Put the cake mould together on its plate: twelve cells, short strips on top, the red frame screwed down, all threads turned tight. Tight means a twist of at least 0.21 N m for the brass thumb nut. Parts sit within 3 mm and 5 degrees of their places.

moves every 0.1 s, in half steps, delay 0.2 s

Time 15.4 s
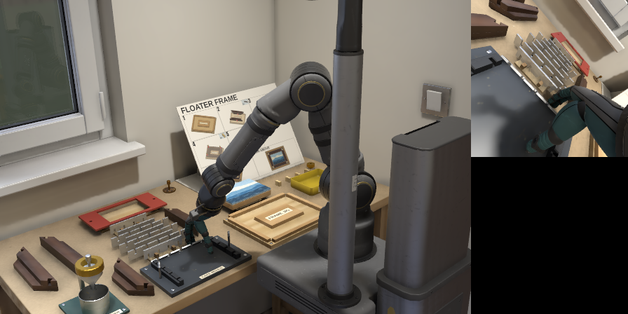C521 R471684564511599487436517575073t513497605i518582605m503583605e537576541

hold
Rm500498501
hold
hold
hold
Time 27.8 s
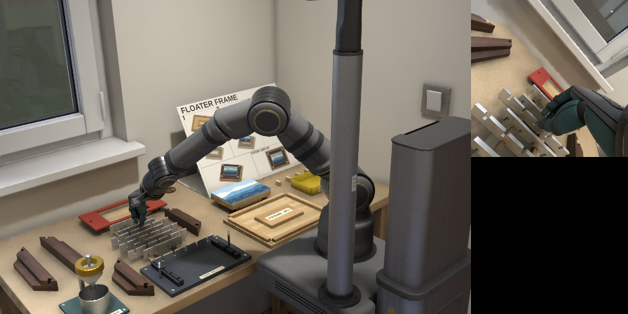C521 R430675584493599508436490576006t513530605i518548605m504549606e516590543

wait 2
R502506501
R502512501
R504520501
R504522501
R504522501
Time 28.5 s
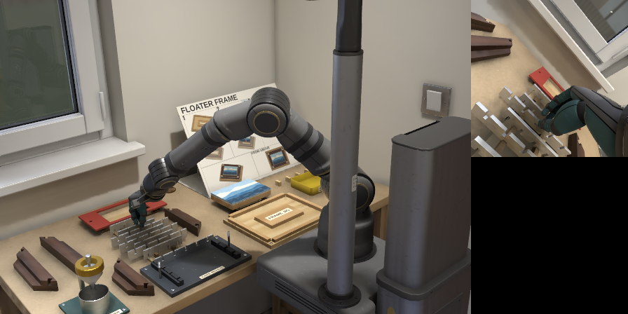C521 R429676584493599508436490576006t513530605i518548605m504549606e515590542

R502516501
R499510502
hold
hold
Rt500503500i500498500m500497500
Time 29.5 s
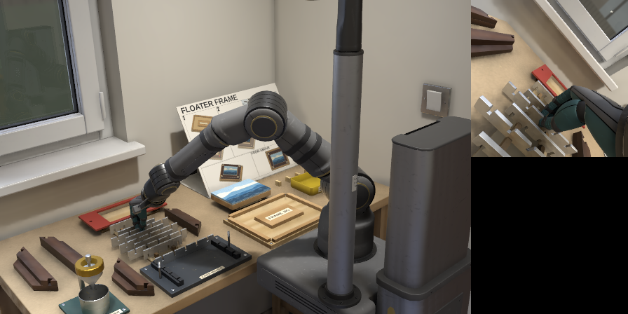C521 R430680584493599508436489576001t513532605i518546606m504545606e513592541

Rm500497499
hold
Rt500506498
hold
hold
R502490501
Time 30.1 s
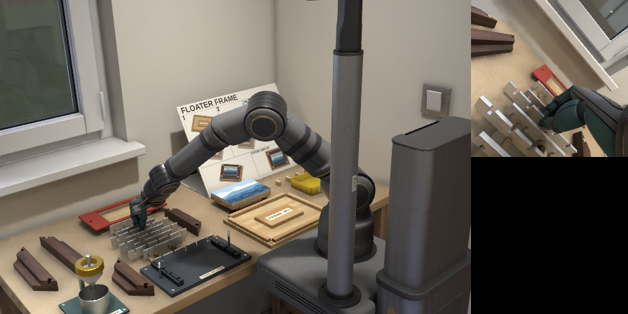C521 R430680584493599508436489576000t513533605i517546605m504546606e513592541

R504476501
R510450495501500498500
R523434484
R552440459499500496500
R580462434500500494500
R604480416500500494500
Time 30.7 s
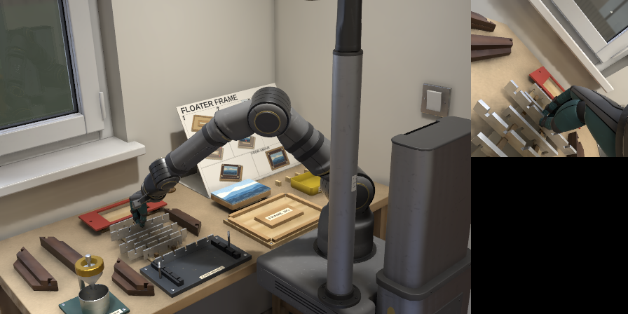C521 R431675583494599508436490576000t513533605i517546605m504546606e517589542

R615492406500500492500
R620496404498500491500
R620498404498500491500
R613500404
R601504411500500494500
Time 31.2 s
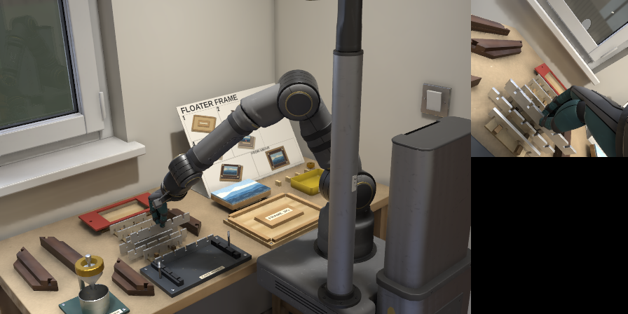C521 R448669568497600508435492576000t513533605i517546605m504546606e532579538

R574516432
R546524457
R523522480
hold
R504506499
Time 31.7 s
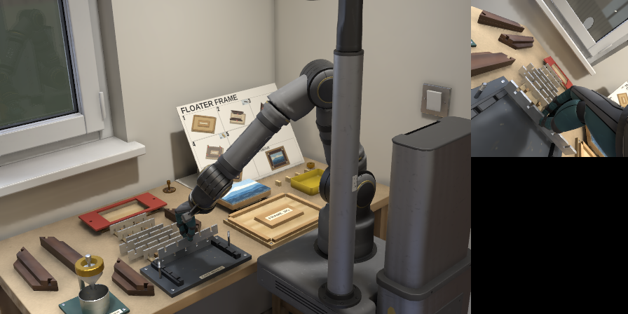C521 R466671552500600508435494576000t513533605i517546605m504546606e544575539

hold
hold
hold
R499502502501498498500
R500506500503496497500
R500512500
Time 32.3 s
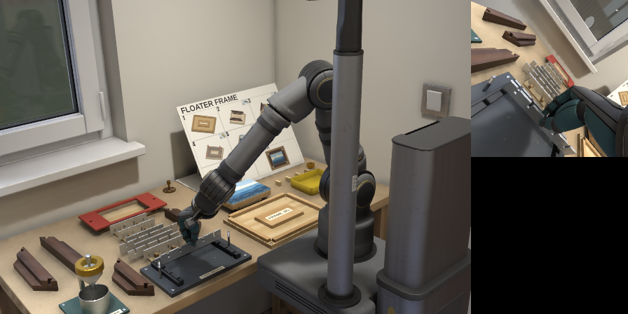C521 R467673551501600508435495576000t513533605i517546605m504546606e543575539

R500514500
R500514500
R500510500
R500510500499500502500
R499510502497500503500
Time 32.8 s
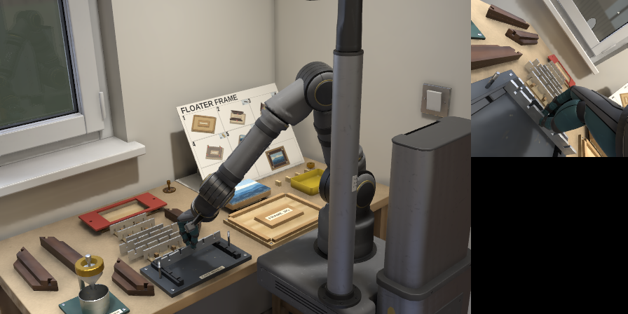C521 R467675551502600510434494575000t513533605i517546605m504546606e542575537

R501510502494500507500
R503510505494500507500
R503506503494500507500
hold
hold
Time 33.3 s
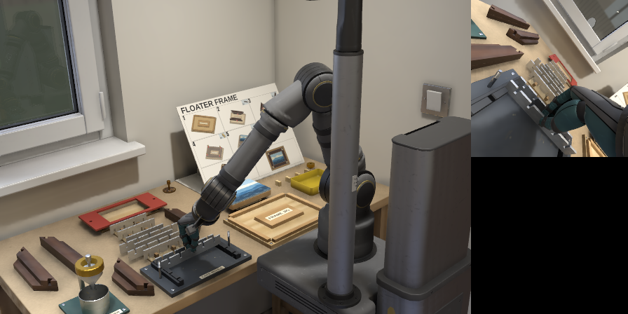C521 R467677551500600508434494575000t512533605i517546605m504546606e541576537

hold
hold
R501502504
R501506504
R501508504
R501508502
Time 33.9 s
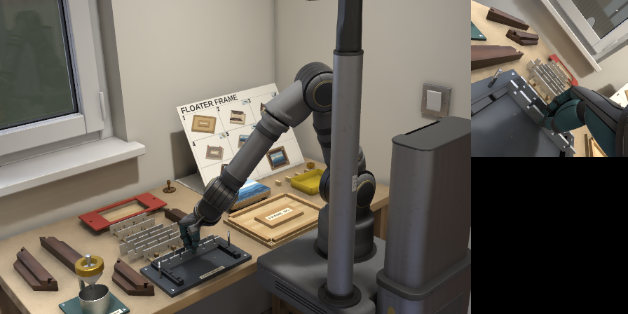C521 R467678551498600506434494575000t512533605i517546605m504546606e541576537

hold
Rt500505499i500498499m500498499
R499500502t500502500i500499500m500499500
R499500502t500499500i500501500m500501500
Rt500499500i500501500m500502500
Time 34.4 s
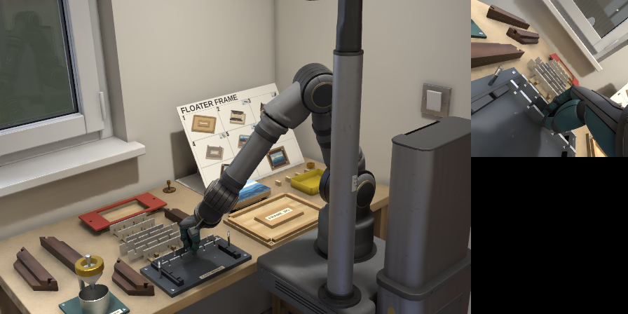C521 R467679551498600506434494575000t512533605i517546605m504546606e540576536

Rt500498500i500502500m500502500
Rt500497500i500503500m500503500
Rt500495500i500504500m500505500
Rm500504500
Rt500498499
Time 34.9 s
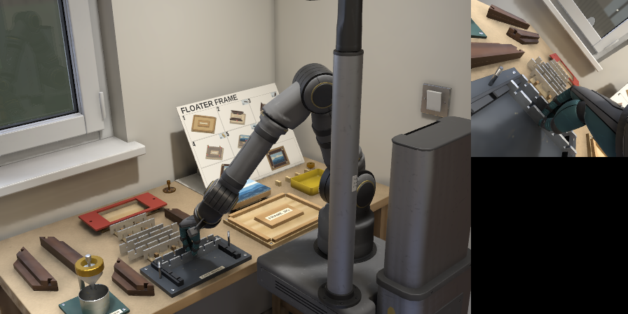C521 R467679551498600506434494575005t512530605i517548605m503548606e540576536

hold
hold
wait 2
R501488502
R498476506t500502500i500498500m500497499
R480464519501500502500t501502500i500499500m500498499
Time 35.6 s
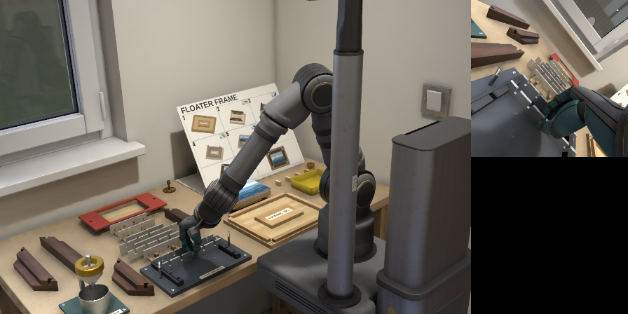C521 R467679551498600506434494575012t512527604i517551605m503552606e540576536

R458462538t501504499i500497499m500498499
R428468560501502502500t500499500i501500500m500501500
R407478577501502504500t500503499i500498499m500499500
R395488588i500498500
R390492591502502507500
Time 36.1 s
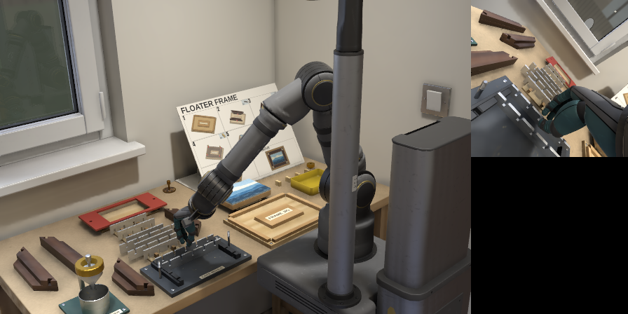C521 R462674555497600507434493575007t513530604i518549605m503550605e541576538

R395496588t500502500i500499500
R406502579502500507500t500497501i500501500m500501500
R431512559t500501500i500499500m500499500
R458520538501500504500t500498501i500501501m500500501
R480518519t500501500i500499500m500499500
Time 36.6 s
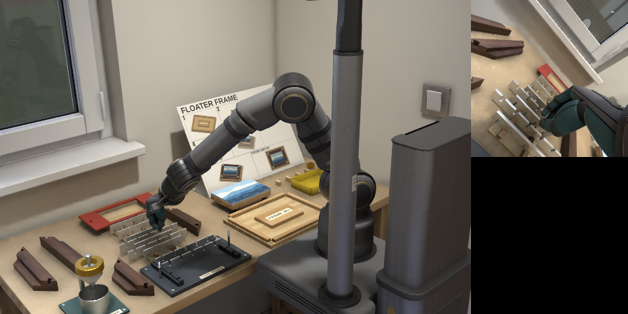C521 R442672571495600508436491576004t513532603i518548605m503549605e527582538

R493512508t500503499i500498499m500499499
Rt500499501i500501500m500499500
Rt500498501m500501501
hold
hold
